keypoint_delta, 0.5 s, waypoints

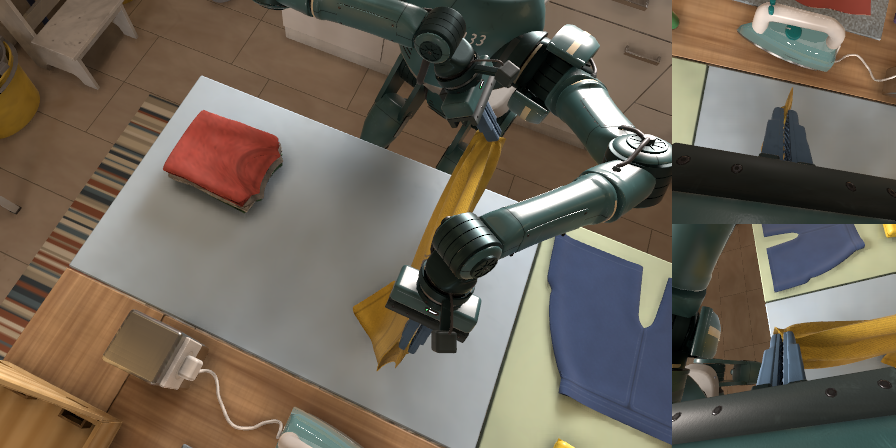R 286 698 453, 58 75 -30, -42 -3 -91, 2. L 124 704 98, -19 90 -40, -91 0 42, 4. Base. Camera 978, 2 93 37, 100 -2 0

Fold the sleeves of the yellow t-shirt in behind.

R504442495506494498510495506 L510444501500495489492495493 B500500500
